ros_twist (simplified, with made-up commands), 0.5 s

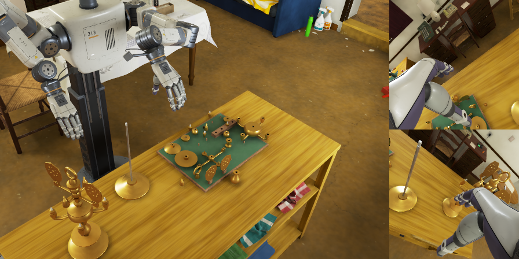R 410 -320 1176, 0 0 -100, 100 0 0, 96, tips 15 -12 123, 21 106 124, 4 106 125, -13 107 122, -28 104 102. L 631 -51 1306, 0 0 -100, -100 0 0, 96, tips 15 12 123, 21 -106 124, 4 -106 125, -13 -107 122, -28 -104 102. Base. Camera 1507 -737 2156, -54 52 -66, 66 75 4

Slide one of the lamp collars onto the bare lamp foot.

right_twist: {linear: {x: 0.000, y: 0.000, z: 0.000}, angular: {x: 0.00, y: 0.00, z: 0.00}}
right_gripper: {position: 0.096}
right_thumb: {thumb_x: 0.000, thumb_y: 0.000, thumb_z: 0.000}
right_index: {index_x: 0.000, index_y: 0.000, index_z: 0.000}
right_middle: {middle_x: 0.000, middle_y: 0.000, middle_z: 0.000}
right_ring: {ring_x: 0.000, ring_y: 0.000, ring_z: 0.000}
right_little: {little_x: 0.000, little_y: 0.000, little_z: 0.000}
left_twist: {linear: {x: 0.000, y: 0.000, z: 0.000}, angular: {x: 0.00, y: 0.00, z: 0.00}}
left_gripper: {position: 0.096}
left_thumb: {thumb_x: 0.000, thumb_y: 0.000, thumb_z: 0.000}
left_index: {index_x: 0.000, index_y: 0.000, index_z: 0.000}
left_middle: {middle_x: 0.000, middle_y: 0.000, middle_z: 0.000}
left_ring: {ring_x: 0.000, ring_y: 0.000, ring_z: 0.000}
left_little: {little_x: 0.000, little_y: 0.000, little_z: 0.000}
cmd_vel: {linear: {x: -0.005, y: 0.165}, angular: {z: -0.355}}
